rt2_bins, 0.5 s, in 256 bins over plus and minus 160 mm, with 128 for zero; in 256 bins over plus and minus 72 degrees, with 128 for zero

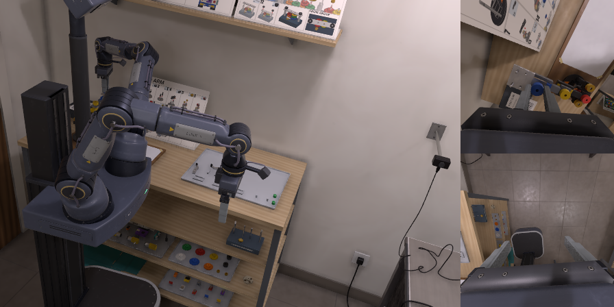R 528 -188 360, 0 0 -100, 0 -100 0, 110. L -283 648 216, 0 -1 -100, 20 -98 1, 25. Base. Camera 665 -1159 1136, -13 84 -52, 97 23 13

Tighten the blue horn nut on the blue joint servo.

0 128 128 128 128 128 128 0 128 127 128 128 128 97 162 128 128 128
